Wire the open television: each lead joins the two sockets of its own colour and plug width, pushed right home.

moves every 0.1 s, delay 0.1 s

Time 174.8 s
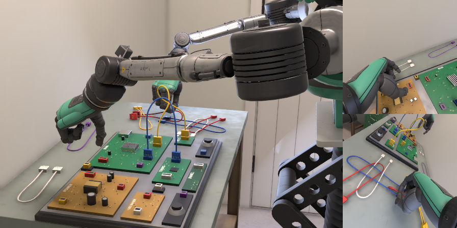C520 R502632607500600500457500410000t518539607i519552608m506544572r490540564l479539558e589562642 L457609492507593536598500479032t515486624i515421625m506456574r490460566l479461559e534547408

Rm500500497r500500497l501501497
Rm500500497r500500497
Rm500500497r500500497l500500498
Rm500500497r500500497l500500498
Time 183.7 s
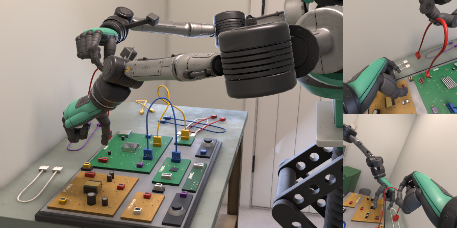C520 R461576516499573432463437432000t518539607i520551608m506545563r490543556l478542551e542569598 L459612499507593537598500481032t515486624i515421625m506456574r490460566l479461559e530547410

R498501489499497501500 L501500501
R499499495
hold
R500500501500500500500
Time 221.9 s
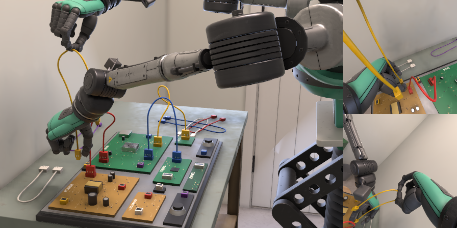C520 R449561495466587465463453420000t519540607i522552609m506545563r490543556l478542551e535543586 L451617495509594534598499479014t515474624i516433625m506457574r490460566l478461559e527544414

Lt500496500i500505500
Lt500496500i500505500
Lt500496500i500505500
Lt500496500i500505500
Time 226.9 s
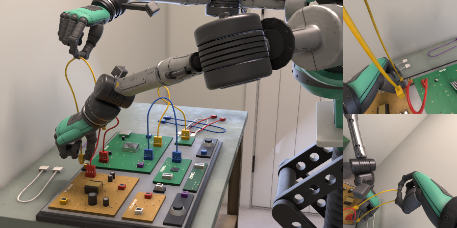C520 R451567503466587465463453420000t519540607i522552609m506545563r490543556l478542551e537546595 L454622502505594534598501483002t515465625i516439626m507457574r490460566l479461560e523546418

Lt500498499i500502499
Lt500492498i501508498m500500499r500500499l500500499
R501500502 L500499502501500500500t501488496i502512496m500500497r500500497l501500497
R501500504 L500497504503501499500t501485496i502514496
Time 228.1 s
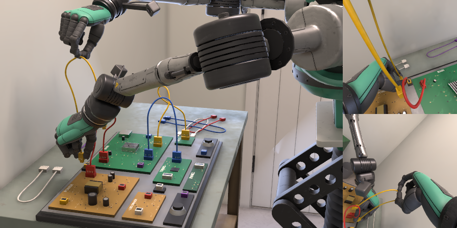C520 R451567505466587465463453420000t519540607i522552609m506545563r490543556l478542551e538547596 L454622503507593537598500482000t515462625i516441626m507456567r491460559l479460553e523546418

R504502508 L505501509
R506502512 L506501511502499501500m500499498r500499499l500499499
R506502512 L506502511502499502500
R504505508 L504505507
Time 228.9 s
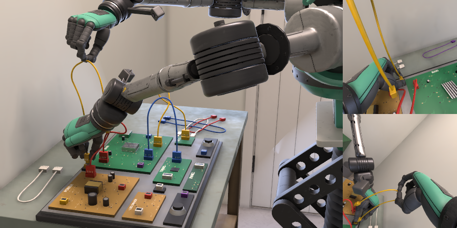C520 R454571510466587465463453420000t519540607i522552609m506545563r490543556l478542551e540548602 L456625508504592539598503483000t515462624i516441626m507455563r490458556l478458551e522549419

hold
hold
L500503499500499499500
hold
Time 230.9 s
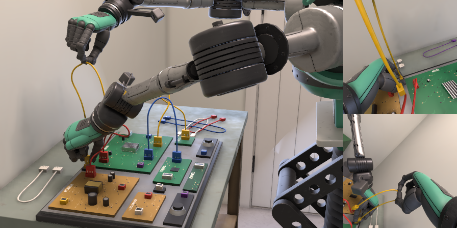C520 R453572510466587465463453420000t519540607i522552609m506545563r490543556l478542551e540549602 L456626508504592540599503483002t516465624i516439626m506457569r490459562l479461557e522549419

L498490499498504499500t499507500m500501503r500501503l500500502
L497486499498505499500t499505500i499499500m500499501r500500502
L497488499498505499500t500503500i500501500
L498492499499503499500
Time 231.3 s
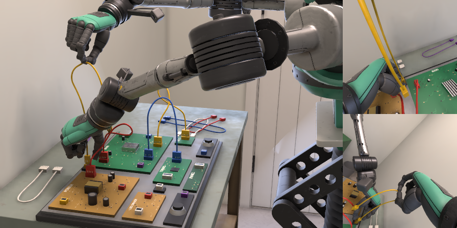C520 R454572510466587465463453420000t519540607i522552609m506545563r490543556l478542551e540548602 L455623507508593537597501478012t514473624i515435626m506457574r490460566l479461559e521545420

Lt500498500m500500501
hold
Lt501497500
hold
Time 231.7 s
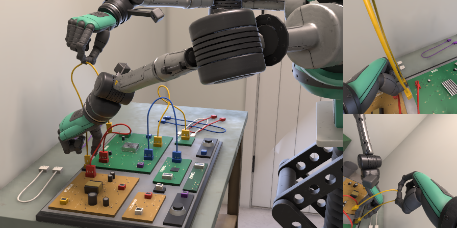C520 R454572510466587465463453420000t519540607i522552609m506545563r490543556l478542551e540549602 L455621507509593536597500476010t515471624i515436625m506457574r490460566l479461560e521545420

Lt500499500
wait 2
L501499502t500497500i500504500
L501499504t500495500i500505500
L500500504i501505500
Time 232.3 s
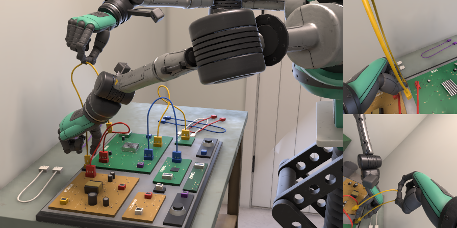C520 R453572510466587465463453420000t519540607i522552609m506545563r490543556l478542551e540549602 L455621508509593536597500476005t515468624i515439626m506457574r490460566l479461560e521545420

Lt500496500i501506500
Lt500496500i501505500
Lt500496500i501506500
L500504499t500496500i501506500
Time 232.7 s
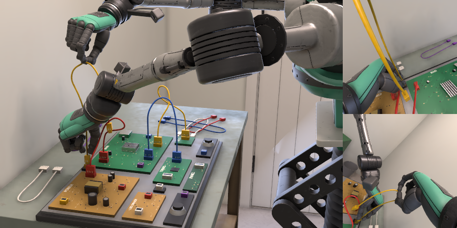C520 R453572510466587465463453420000t519540607i522552609m506545563r490543556l478542551e540549602 L455621508509593536597500476000t515463624i517445626m506456574r490460566l479461560e521545420

L500508498t500496500i501506499
L501510497t499495500i500507498
L502512496i500502499
L503517495t501486495i502514495m500500498r500500499l500500499
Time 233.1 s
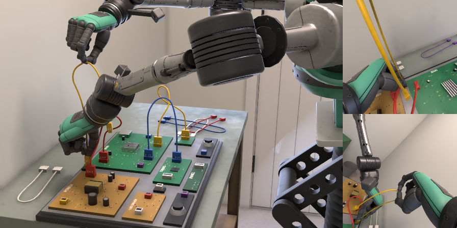C520 R454571510466587465463453420000t519540607i522552609m506545563r490543556l478542551e540549602 L455623508508592537597501476000t516463626i517449625m506456574r490460566l479461560e521546420

L503521495t502472488i505526487m500500497r500500497l500500497
L502519496t504462481i507535479m500500497
Lm500500497r500500497
L503519496m500500497r500500497l501499498
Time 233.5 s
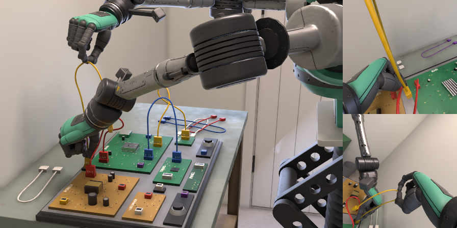C520 R454571510466587465463453420000t519540607i522552609m506545563r490543556l478542551e540549602 L455624508507592538597502476000t516463625i517451625m506456571r490460563l479461557e521547420

Lm500500497l501499498
Lm500500497r500500497l501499498
L500519497m500500497r500500497l500500498
L498518497m500500497l500500498
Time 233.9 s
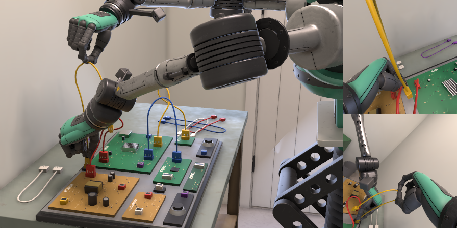C520 R454571510466587465463453420000t519540607i522552609m506545563r490543556l478542551e540549602 L455624508508592538597502476000t516463625i517451625m506456567r490460560l479459554e521547420

L499518497m500500497r500499497l500500498
Lm500500497l500499498
Lm500499498
Lm500499498r499499499l500499499
L500518497t504462482i507533480e497502504
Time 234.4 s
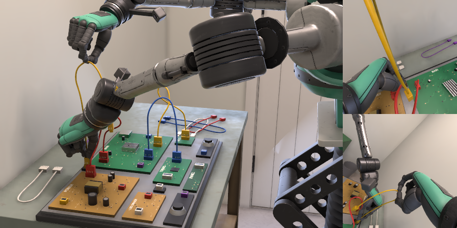C520 R454571510466587465463453420000t519540607i522552609m506545563r490543556l478542551e540549602 L454624508508592538597501476000t516463625i517451625m506456564r490459557l479459552e521546421

L500515497t502474489i504521489m500500502r500500501l500500501
L500511498t500499497i500495499m500501507r500499504l500500503
L500507499t499516499i498476501m500501507r500501505l501503505
L500502498t500520499i498473500m500500506l501502506
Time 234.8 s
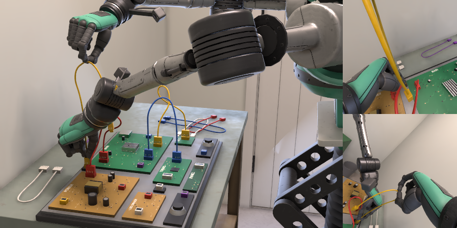C520 R454571510466587465463453420000t519540607i522552609m506545563r490543556l478542551e540549602 L455624508509592537597501476000t516463624i517449624m506456567r490458559l478459553e520546421

L499496496t498522500i497472500r500503504
R499499500 L498489494t499512500i499490499m500500502r500501503l500500503
R497500501 L495486489i500499500m500500503
R493502501 L490486486500499500500r500499502
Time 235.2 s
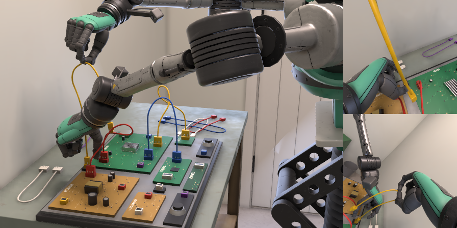C520 R453571510466587465463453420000t519540607i522552609m506545563r490543556l478542551e540549601 L454622505509593536597500476031t515485624i515422625m506456572r490461564l479461559e522544419

R488503501 L484485485500498500500m500500502
R483503500 L479485486500497500500t500499500
R481504499 L477484486500496500500t500498500i500501500e498492503
R481506496 L477484487500496500500t500497500
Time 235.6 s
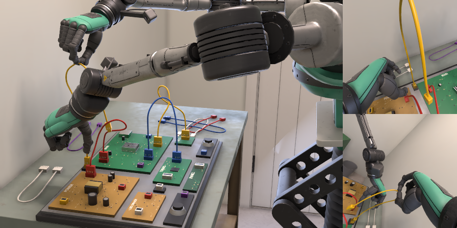C520 R447573510466587465463453420000t519540607i522552609m506545563r490543556l478542551e538551595 L446615499508593537598500479030t515485624i515424625m506456574r490460566l479461559e522542419

R482507491 L480486483500496500500t500497500
R485507487 L484489479500495500500
R488509483501500500500e495497471 L489494473500495500500
R490509481e496494471 L495498470500496500500
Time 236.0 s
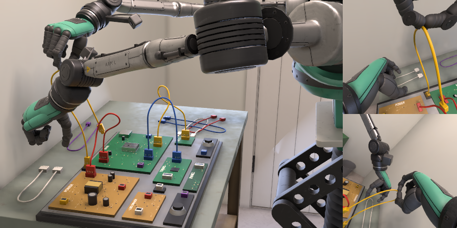C520 R440576506467587464463453420000t519540607i522552609m506545563r490543556l478542551e535552583 L438610491505593537599500486027t515482624i515425625m506456574r490460566l479461559e524541418

R493508480e497495473 L502500471500496500500
R495509480e499498474 L508502474500495500500
R495508480e500500470 L515503479500495500500
R495509480e502502465 L522505484500496500500
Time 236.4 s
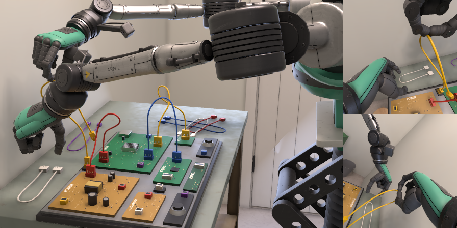C520 R437579497467588465463454419000t519540607i522552609m506545563r490543556l478542551e534551570 L439610480503593538600500493027t515482624i515425625m506456574r490460566l479461559e530542411

R496509482e503501465 L524504489500497500500
R498508484e504498465 L522503493500497500500
R499506489e505497473 L517503496
R500502494e503497485 L511502498500499500500
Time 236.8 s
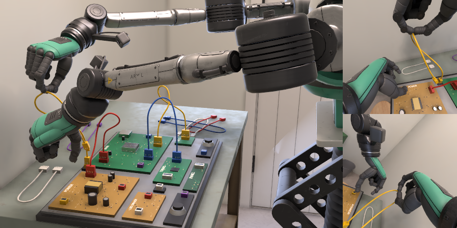C520 R436583490467588465463454419000t519540607i522552609m506545563r490543556l478542551e536551556 L449612475500593538600500498027t515482624i515425625m506456574r490460566l479461559e538544405

L505501499
hold
R500501500
hold
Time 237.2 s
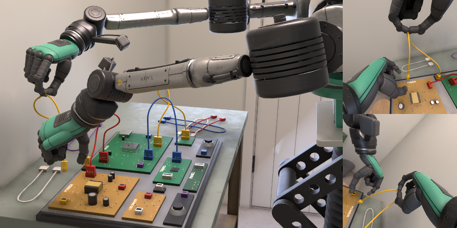C520 R435583489466587465463454420000t519540607i522552609m506545563r490543556l478542551e536550555 L450612475500593538600500498027t515482624i515425625m506456574r490460566l479461559e539545404

hold
L501500500
hold
hold
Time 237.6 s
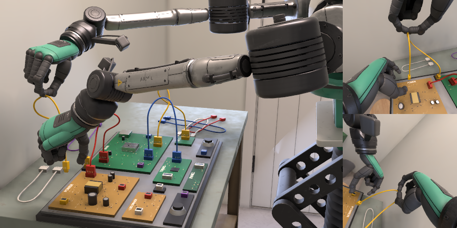C520 R435584489466587465463454420000t519540607i522552609m506545563r490543556l478542551e537550554 L451612475500593538600500498027t515482624i515425625m506456574r490460566l479461559e539545404

hold
hold
hold
hold
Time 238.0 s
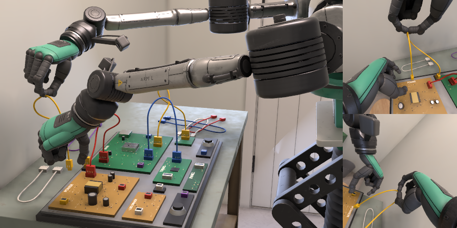C520 R435584489466587465463454420000t519540607i522552609m506545563r490543556l478542551e537550554 L451612475500593538600500498027t515482624i515425625m506456574r490460566l479461559e539545404

hold
hold
hold
hold
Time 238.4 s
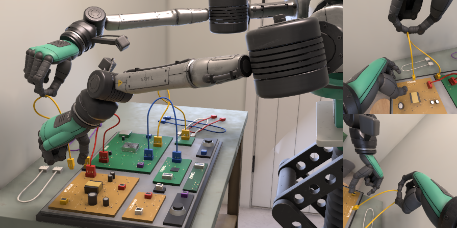C520 R435584489466587465463454420000t519540607i522552609m506545563r490543556l478542551e537550554 L451612475500593538600500498027t515482624i515425625m506456574r490460566l479461559e539545404

hold
hold
hold
hold
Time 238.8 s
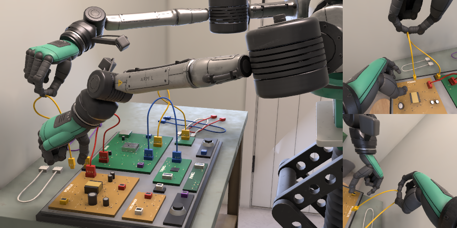C520 R435584489466587465463454420000t519540607i522552609m506545563r490543556l478542551e537550554 L451612475500593538600500498027t515482624i515425625m506456574r490460566l479461559e539545404

hold
hold
L500502505499502498500
L499505512498504497500
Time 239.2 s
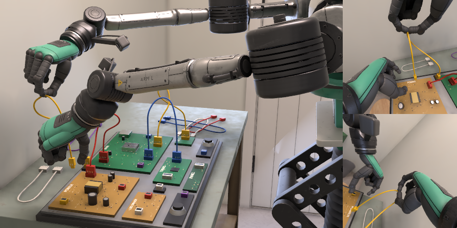C520 R435584489466587465463454420000t519540607i522552609m506545563r490543556l478542551e537550554 L451613475501593538600500498027t515482624i515425625m506456574r490460566l479461559e538544405

L499509520497508495500
L499512524496510494500
L499510521496509495500
L500507515498506496500
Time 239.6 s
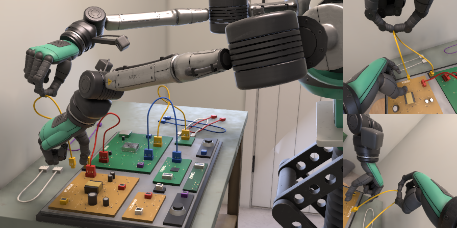C520 R435584489466587465463454420000t519540607i522552609m506545563r490543556l478542551e537550554 L450617483512594532599492486027t515482624i515425625m506456574r490460566l479461559e530543411

L500503508499503498500
hold
hold
hold
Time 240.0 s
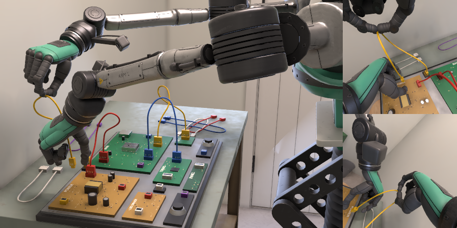C520 R435584489466587465463454420000t519540607i522552609m506545563r490543556l478542551e537550554 L451618486516594530598489483027t515482624i515425625m506456574r490460566l479461559e528543413

L500500500501499500500t500498500i500502500
Lt500496500i500504500
L500499501501498500500t500496500
L500499501501498500500t500496500i500504500
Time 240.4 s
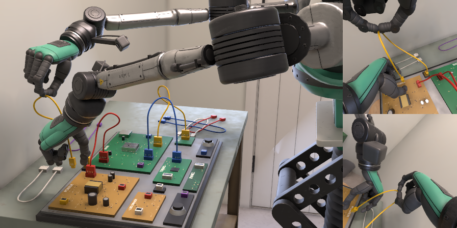C520 R435584489466587465463454420000t519540607i522552609m506545563r490543556l478542551e537550554 L450618486515594532598489484022t515479624i515428625m506456574r490460566l479461559e528543413

Lt500496500i500504500
Li500504500
Lt500497500i500504500
Lt500496500i500504500
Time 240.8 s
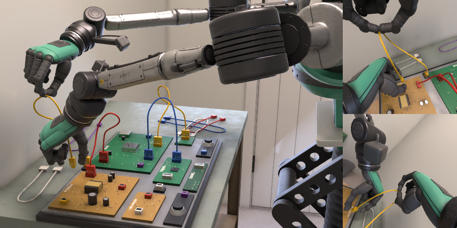C520 R435584489466587465463454420000t519540607i522552609m506545563r490543556l478542551e537550554 L450618486515593532598490485016t515476624i516432625m506456574r490460566l479461559e528543413

Li500504500
Lt500496500i500504500
Lt500496500i500504500
Lt500496500i500504500
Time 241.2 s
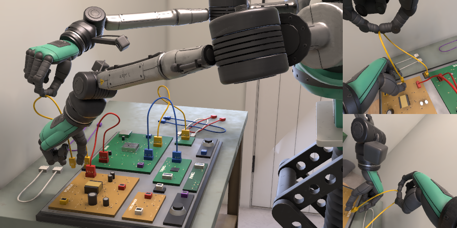C520 R435584489466587465463454420000t519540607i522552609m506545563r490543556l478542551e537550554 L450618486515593532598489485010t515471624i516436625m506456574r490460566l479461559e528543413

R501501498e499501508 L500500496501500500500t500496500i500504500
R503504496e497502513 L500501490501500501500t500496500i500505500e505500495
R508507492e496504521 L499502482501501502500t499496500i500505500
R512507489e496504525 L499502475501501503500t499496500i500505500
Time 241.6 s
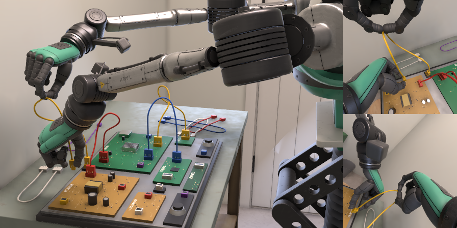C520 R437586487467588465463454419000t519540607i522552609m506545563r490543556l478542551e535551559 L450619482514593533598491484002t515466624i516442625m506456574r490460566l479461559e530543411

R516508486 L499505467502501504500t500496500i501505500
R518509484 L499506463502502505500t500496500i500505500
R518507485 L498505465502502504500t500496500i500505500
R515505488e500502511 L498505471502501503500t500496500i500504500
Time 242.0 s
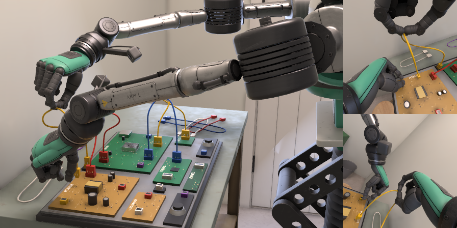C520 R444589481466588465463454419000t519540607i522552609m506545563r490543556l478542551e534551567 L449621468509593536598498482000t515462624i516447626m506456574r490460566l479461559e537546405

R510502492e501502506 L498503480t500496500
R506501495e500500502 L499502487501500502500t500499499i500503499
R503500497 L500500494t501496498i501506498m500500499r500500499l500500499
R502500499 L501501498500500500500m500500497r500500497l500500498
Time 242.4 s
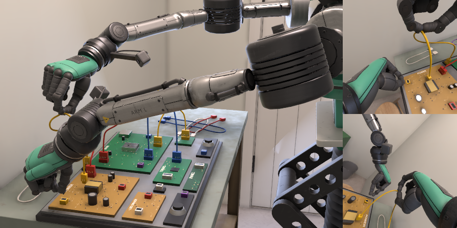C520 R447590478466588465463454420000t519540607i522552609m506545563r490543556l478542551e534552569 L448622461506593537598501482000t515461624i517449626m506456574r490460565l479461559e540548403

Ll500500497
Lm500500497r500500497
Lm500500497r500499498l501499498
L500499500
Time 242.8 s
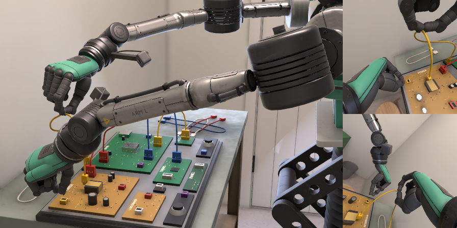C520 R447590478467588465463454419000t519540607i522552609m506545563r490543556l478542551e534552569 L449622461507593537598500482000t515461624i517449625m506456570r490460562l478460556e540548403

Lm500500498r500499499
Ll500500499
R499499501 L501499500t500501500i500499500m500500501l500501500
R497498502 L501498500t500511501i499487502m500500503r500500502l500500502
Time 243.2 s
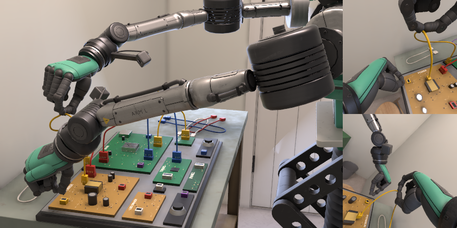C520 R447590479467588465463454419000t519540607i522552609m506545563r490543556l478542551e534552569 L449622461507593537598500482000t515461624i517449625m506456568r490459561l479460555e540548403

R494496503 L501496500t500520501i499477501m500500505r500502503l500500502
R492493503 L502494500t500519500i499477500m500500505r500502503l500500502
R492491504 L503493500i499485499m500500502r500500502l500500502
R492490505 L504492500i499494499m500500501r500500502
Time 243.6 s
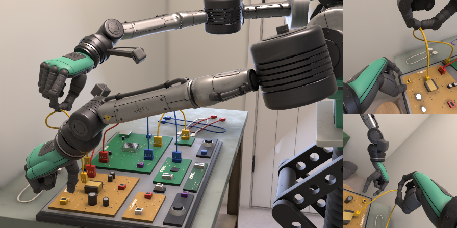C520 R444588480467588465463454419000t519540607i522552609m506545563r490543556l478542551e534552566 L449620461507593537598500482024t515480624i516426626m506456574r490461564l479460558e541548403

R494491504 L504493502l500500501
R496493503 L505494504r500500501l500501501
R498496501 L505495506500499500500
R500498500 L506495507
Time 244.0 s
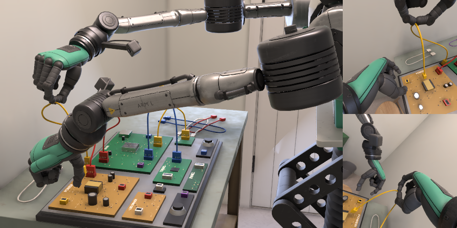C520 R442585481467588465463454419000t519540607i522552609m506545563r490543556l478542551e535551564 L451617463506593537598500482027t515482624i515424626m506456574r490460566l478461559e543547402

L506495506500499500500
L506496506500499500500
L506496506500499500500
L505497506
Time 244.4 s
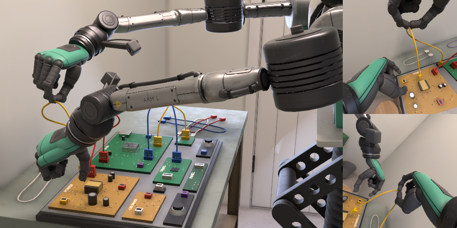C520 R442585481467588465463454419000t519540607i522552609m506545563r490543556l478542551e535551564 L454616465506593537599500484027t515482624i515424626m506456574r490460566l478461559e545548401

L504497504
L503498503
L501499501500499500500
hold
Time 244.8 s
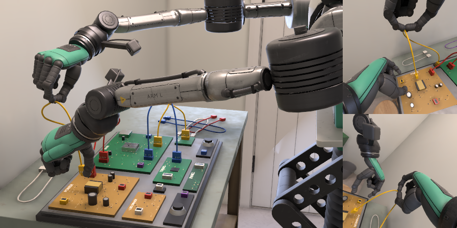C520 R442585481467588465463454419000t519540607i522552609m506545563r490543556l478542551e535551564 L455615467505593537599500484027t515482624i515424626m506456574r490460566l478461559e545548401

L501500500
hold
hold
L501501505499501499500
L501503511499502497500
